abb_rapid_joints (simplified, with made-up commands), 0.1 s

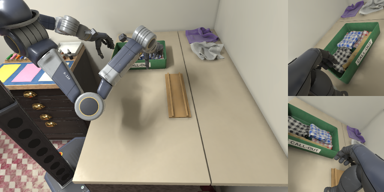R joints 77 52 -61 93 74 -76 -24, 498 -352 161, 9 14 -99, 90 42 14, 70, tips 15 4 124, 21 89 125, 4 89 125, -12 90 122, -28 91 109. L joints -13 62 -74 96 14 -114 98, 413 -114 163, 15 -7 -99, -97 -21 -14, 70, tips 15 -4 124, 21 -89 125, 4 -89 125, -12 -89 122, -28 -92 108. Torso joints 708. Base. Camera -23 -877 641, 47 54 -70, 71 -70 -7
T_ROB_R: MoveAbsJ [77.1,52.4,-60.8,93.3,73.7,-76.2,-24.5], v10, fine, tool0;
T_ROB_R: g_MoveTo 70.0;
T_ROB_R: Set_thumb [14.5,4.3,124.4];
T_ROB_R: Set_index [21.2,89.4,125.3];
T_ROB_R: Set_middle [4.0,89.3,125.4];
T_ROB_R: Set_ring [-12.3,89.7,122.0];
T_ROB_R: Set_little [-27.7,91.2,108.5];
T_ROB_L: MoveAbsJ [-13.4,61.5,-74.2,96.1,14.1,-113.8,97.9], v10, fine, tool0;
T_ROB_L: g_MoveTo 69.6;
T_ROB_L: Set_thumb [15.0,-4.4,124.3];
T_ROB_L: Set_index [20.8,-89.0,125.4];
T_ROB_L: Set_middle [4.1,-89.0,125.0];
T_ROB_L: Set_ring [-12.5,-89.4,121.9];
T_ROB_L: Set_little [-27.7,-91.8,108.3];
Set_torso [707.7];
Set_base [0.0,0.0,0.0];

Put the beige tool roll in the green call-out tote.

T_ROB_R: MoveAbsJ [82.7,49.2,-60.4,97.3,73.3,-76.8,-25.3], v300, fine, tool0;
T_ROB_R: g_MoveTo 69.8;
T_ROB_R: Set_thumb [14.6,4.7,124.4];
T_ROB_R: Set_index [21.2,88.8,125.3];
T_ROB_R: Set_middle [4.0,89.7,125.3];
T_ROB_R: Set_ring [-12.3,89.9,122.0];
T_ROB_R: Set_little [-27.5,90.9,108.6];
T_ROB_L: MoveAbsJ [-14.1,61.4,-75.9,98.3,12.6,-114.8,97.8], v100, fine, tool0;
T_ROB_L: g_MoveTo 69.3;
T_ROB_L: Set_thumb [15.1,-4.7,124.2];
T_ROB_L: Set_index [20.8,-89.2,125.4];
T_ROB_L: Set_middle [4.1,-89.1,125.0];
T_ROB_L: Set_ring [-12.4,-89.2,121.9];
T_ROB_L: Set_little [-27.7,-92.0,108.3];
